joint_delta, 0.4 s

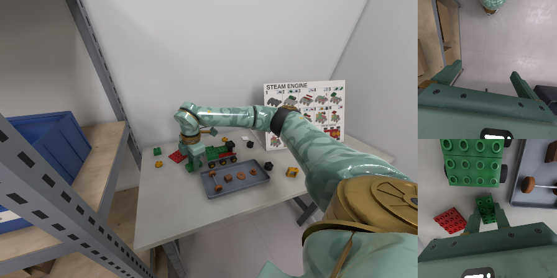R joints 97 53 -82 103 -132 112 110, 535 -273 23, -1 0 -100, -99 12 1, 30. L joints 75 140 -54 139 147 -99 94, 225 463 152, 0 -1 -100, -86 50 0, 110. Torso joints 181. Base. Head -42 36. Camera 206 -59 428, 60 -54 -59, -67 -74 0

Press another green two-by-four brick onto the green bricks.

R573518507501514580486490 E500500
